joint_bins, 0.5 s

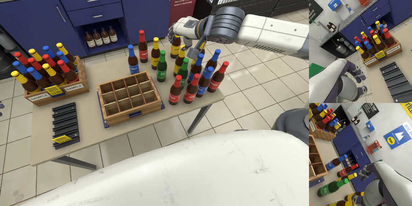R joints 67 77 -71 127 43 -48 31, 538 -284 362, 38 -13 -92, 83 49 27, 41, tips 15 19 124, 24 75 126, 6 75 125, -10 40 66, -22 39 60. L joints 52 83 -57 119 55 -62 52, 501 399 313, 0 0 -100, -98 -18 0, 13, tips 15 -33 125, 24 -61 126, 7 -61 126, -10 -40 66, -21 -39 59. Torso joints 812. Base. Head -20 61. Camera 112 -23 746, 46 -17 -87, -35 -94 0

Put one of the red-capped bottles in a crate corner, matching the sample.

125 124 129 126 170 90 165 107 128 128 128 128 128 128 128 128 128 128 128 128 128 128 128 128 128 128 128 128 128 128 35 128 128 128 128 128 128 128 128 128 128 128 128 128 128 128 128 128 128 128 128 128
